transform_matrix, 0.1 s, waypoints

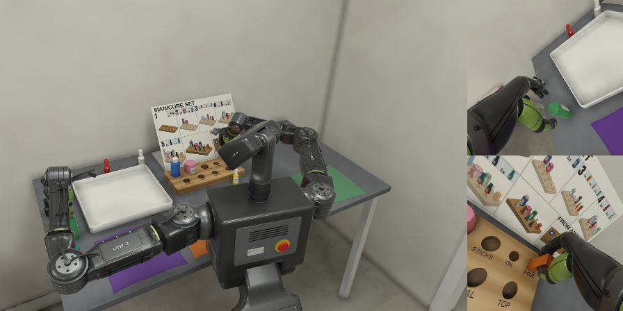R 658 -106 88, 3 -9 -100, 99 17 1, 20, tips 15 26 125, 24 61 125, 6 62 126, -10 43 56, -22 42 51. L 332 560 136, 0 0 -100, -96 -27 0, 56, tips 15 -11 125, 23 -82 126, 6 -82 126, -10 -41 66, -21 -39 60. Base. Camera -775 376 967, 81 -29 -51, -31 -95 5
right matrix: -0.167 0.985 0.028 0.658 0.981 0.169 -0.092 -0.106 -0.095 0.012 -0.995 0.088; gripper: 0.020; thumb: 0.015 0.026 0.125; index: 0.024 0.061 0.125; middle: 0.006 0.062 0.126; ring: -0.010 0.043 0.056; little: -0.022 0.042 0.051
left matrix: 0.267 -0.964 0.004 0.332 -0.964 -0.267 -0.005 0.560 0.005 -0.003 -1.000 0.136; gripper: 0.056; thumb: 0.015 -0.011 0.125; index: 0.023 -0.082 0.126; middle: 0.006 -0.082 0.126; ring: -0.010 -0.041 0.066; little: -0.021 -0.039 0.060
base: 0.000 0.000 0.000

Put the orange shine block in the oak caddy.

right matrix: -0.155 0.988 0.023 0.658 0.983 0.157 -0.091 -0.106 -0.094 0.009 -0.996 0.084; gripper: 0.007; thumb: 0.018 0.041 0.121; index: 0.023 0.053 0.123; middle: 0.006 0.057 0.124
left matrix: 0.267 -0.964 0.005 0.331 -0.964 -0.267 -0.004 0.560 0.006 -0.003 -1.000 0.136; index: 0.023 -0.083 0.125; ring: -0.010 -0.041 0.067; little: -0.022 -0.039 0.059
